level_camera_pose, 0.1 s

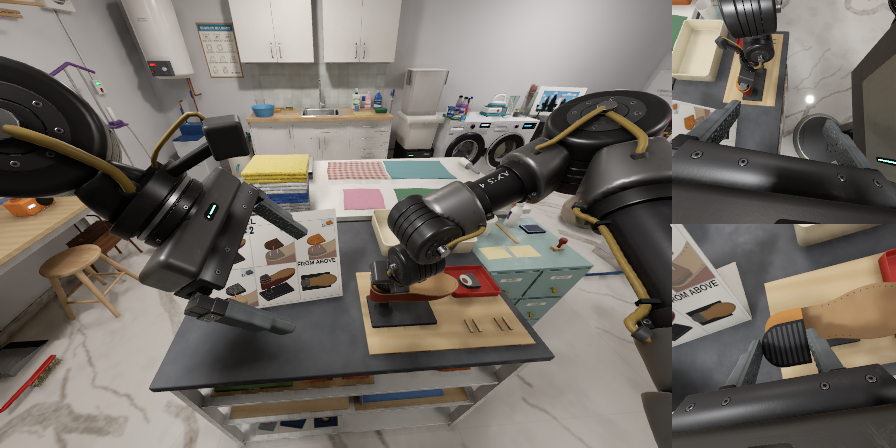R 131 464 377, -3 87 50, 100 0 6, 59. L -54 200 174, 64 75 15, -1 20 -98, 110. Base. Camera 665, 0 60 80, 100 0 0
R533616344497587550600500506059 L487550294564575515499520402110 B500500500

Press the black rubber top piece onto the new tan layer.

R533618349496587550600500507049
